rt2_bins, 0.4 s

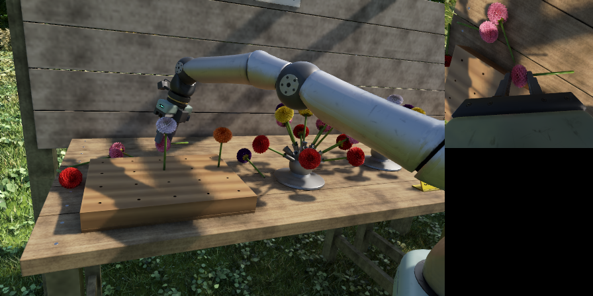R 809 -120 84, 27 15 -95, -5 -98 -17, 34. Base. Camera 205 537 349, 49 -82 -30, -84 -53 8

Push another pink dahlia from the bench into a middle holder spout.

0 110 111 148 128 128 128 185 128 128 128
